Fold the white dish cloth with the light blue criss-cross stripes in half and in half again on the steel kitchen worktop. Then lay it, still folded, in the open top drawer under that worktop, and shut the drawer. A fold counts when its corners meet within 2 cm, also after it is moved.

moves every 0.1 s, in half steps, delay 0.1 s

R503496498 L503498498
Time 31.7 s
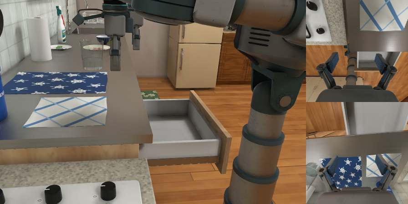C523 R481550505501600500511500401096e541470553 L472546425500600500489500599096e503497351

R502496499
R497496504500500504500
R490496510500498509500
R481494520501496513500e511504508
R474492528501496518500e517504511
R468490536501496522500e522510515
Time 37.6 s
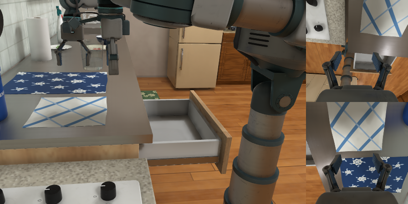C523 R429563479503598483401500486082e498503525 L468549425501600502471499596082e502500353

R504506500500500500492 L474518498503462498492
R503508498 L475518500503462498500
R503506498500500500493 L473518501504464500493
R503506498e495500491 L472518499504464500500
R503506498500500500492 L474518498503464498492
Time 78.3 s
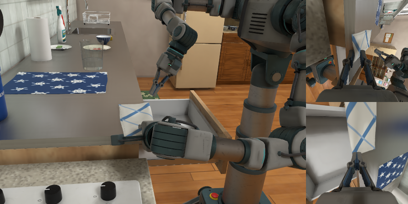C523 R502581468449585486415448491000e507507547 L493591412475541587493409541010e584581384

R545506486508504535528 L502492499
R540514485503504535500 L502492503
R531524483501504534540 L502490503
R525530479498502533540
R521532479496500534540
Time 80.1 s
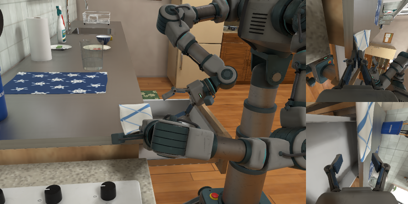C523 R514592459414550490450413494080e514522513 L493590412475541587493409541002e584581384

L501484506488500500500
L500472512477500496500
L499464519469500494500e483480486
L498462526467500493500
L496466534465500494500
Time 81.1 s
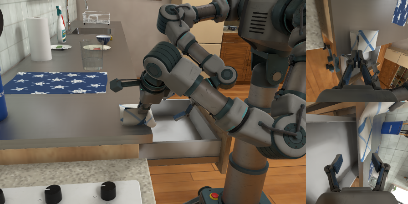C523 R514592459414550490450413494080e514522513 L491576426481583552486446583002e569569378

L495480537462502494500e441438480
L497484536464504493500e437438489
L497488536465504494500e438440500
L495490537465504494500e437440510
L496490539465504494500e434438521
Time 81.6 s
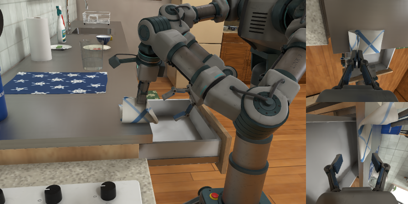C523 R514592459414550490450413494080e514522513 L489573435486597520486478597002e552552377

L496490539463504495500e433438528
L496492539463504495500e437438535
L496496539465502494500e439440543
L496502539463500495500e443442550
L498508538463500495500e444444561
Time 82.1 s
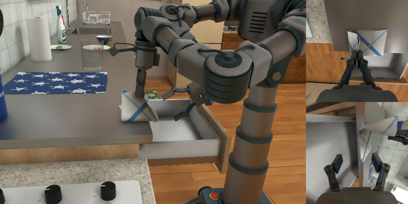C523 R514592459414550490450413494080e514522513 L487573445491599486488513598002e534536388

L496508539463502495500e450446567
L496510539463502495500e453448576
L496510539463500495500e458448585
L496510539463500495500e465452593
L496510539463500495500e471456601
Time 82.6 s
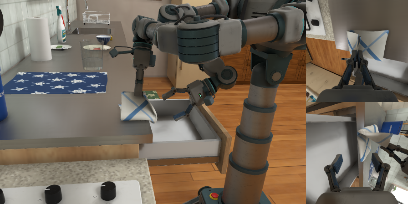C523 R514592459414550490450413494080e514522513 L486577456496586449490550586002e523521410

L497514540463500495500e479466610
L497518540464500497500e487480617
L495520540466502496500e498490620
L495520540466502496500e510506620
L496516539469502497510e518518616
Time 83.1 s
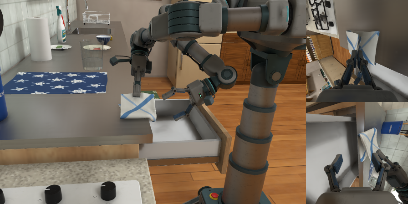C523 R514592459414550490450413494080e514522513 L484582465499566425492574566002e521516441

L499512530476502497507
L500504521486500499514
L501498513
L501490513501502502511
L500480521506502503500
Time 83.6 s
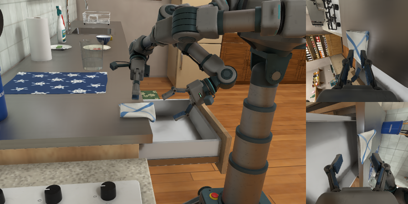C523 R514592459414550490450413494080e514522513 L483583472499557418493582557022e524520455

L498470529513500502500
L496462523522500502500
L500462509530500504500
L502462495535500506500e481438433
Re497498504 L505464484537500505500e486436421
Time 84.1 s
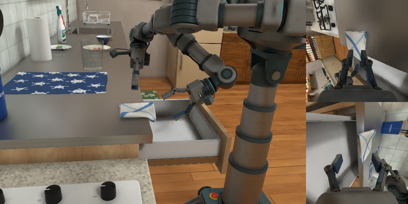C523 R514592460414550490450413494080e514522513 L482575476497573432491568573022e522509447

L506466478538498502500e491438418
L505470477538498502505e496450415
L504474470538498502500e500466406
L504486461538498499509e505488397
L502494453537498498500e512500390
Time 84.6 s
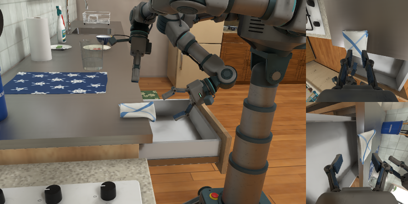C523 R514592459414550490450413494080e514522513 L483568469496592461490538592032e521497422

L499498448537496498505e517508395
L499498448537496496500
L500498450537498496503
L499498457533498498500
L499498466526498497500
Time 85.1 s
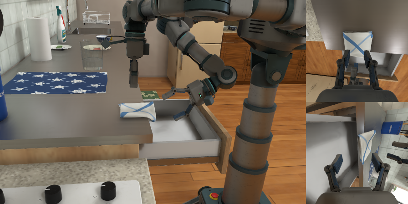C523 R514592459414550490450413494080e514522513 L482568454499600497488503599040e527500394

L499496482515498498500
hold
L503498505
hold
hold
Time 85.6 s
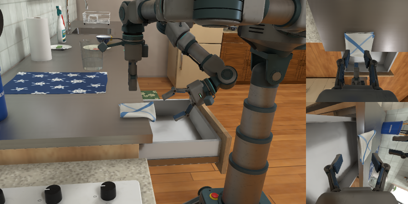C523 R514592459414550490450413494080e514522513 L481568453500600501487499599040e529502390

hold
R479500500 L511490475
R454504500 L520484445
R442506498 L526482426
R439506497 L529484420
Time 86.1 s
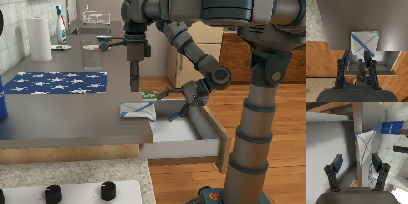C523 R505593459414550490450413494080e512520516 L485566443499600501487499599040e535501381

R442504498 L532486414
R449500499498498501490 L534490405499502498517
R467494498 L535496403e562498438
R484490500500500500473 L536502400499500498540
R502488503 L536506400499500498533
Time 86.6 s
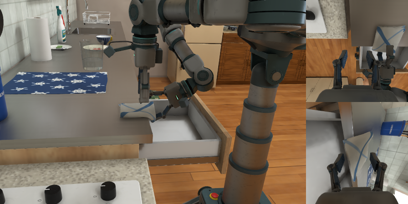C523 R494593458414550489451413494055e511518520 L493565416500600501488499599072e552501362

R514488504500500500471 L534508405499500498524
R514490504 L526504431
R512492505500500500460 L514500460498500501500
R509496504500500500472 L506498485
R505496504
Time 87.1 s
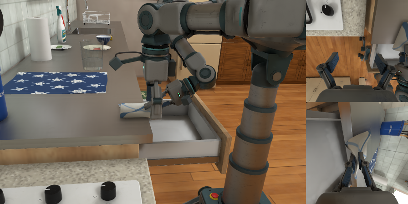C523 R497592458414550490450413493004e511517520 L499567399500600501488499599096e564503354

hold
R502492503 L502496503
hold
hold
hold
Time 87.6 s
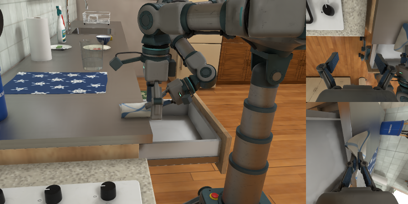C523 R497591458414550490450413493003e511517520 L499567399500600501488499599096e564503354

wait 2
R515482503501500493500
R529466507502500483500
R535452513503500476500
R537446518504500470500
R534442525505500468500
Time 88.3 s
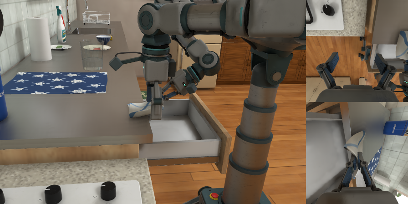C523 R503582460424564490436423492003e509509526 L499567399500600501488499599096e564503354

R530446529506500465500
R522470527505500468500
R514502522503500473500
R504544511504502477500e497522515
R496580505502502483500e498542501
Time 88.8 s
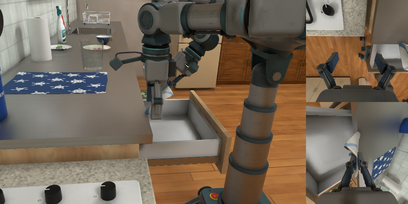C523 R508582466445583494417445490003e507506536 L499567399500600501488499599096e564503354

R497594502501500486500e501560497
R505590502502498487500e502562499
R521578504500498488500e504554495
R537568509500500488500e505546493 L504498503
R548558508500500488500
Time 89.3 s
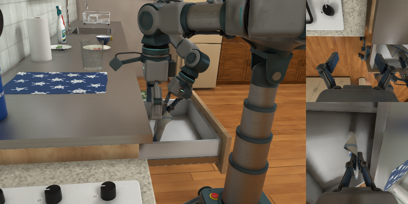C523 R512605466455589495412455489003e508520535 L499567399500600501488499599096e564503354

R553556509502500487500
R556554510502500487500
R556554510500500488500
R555550508500500491500
R549544510501500493510
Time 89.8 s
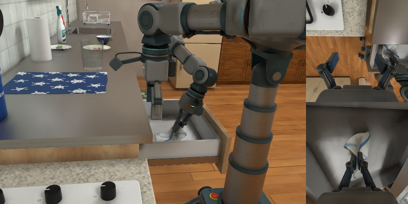C523 R526619468463593496408463488003e511533533 L499567399500600501488499599096e564503354

R539532508502500495503
R528518505500500496508
R518506504
R511496503500500500514
R508484502499500498500
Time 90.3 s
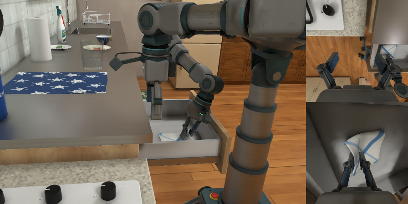C523 R533624469466594496407466488022e513538531 L499567399500600501488499599096e564503354

R508472502500500496500
R510454501501500490500
R512434498503500485500
R515418490504500477500e486448503
R519412480505500472500
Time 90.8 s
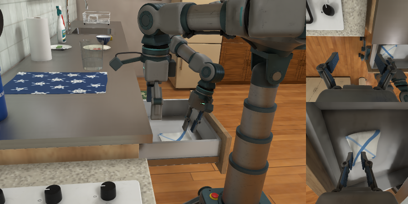C523 R535610468477597497403477488022e510529533 L499567399500600501488499599096e564503354

R519416476505500472500
R516428480504500475500
R510458490503500485500
R505484497
hold
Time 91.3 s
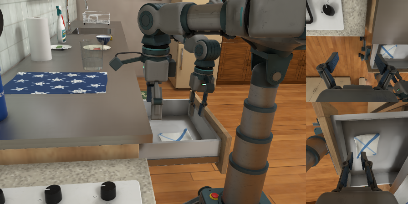C523 R538596463495600500401495488022e509522533 L499567399500600501488499599096e564503354

hold
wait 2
R491526525498500501492
R481554549498500501485
R476570564
R473574567499500503495
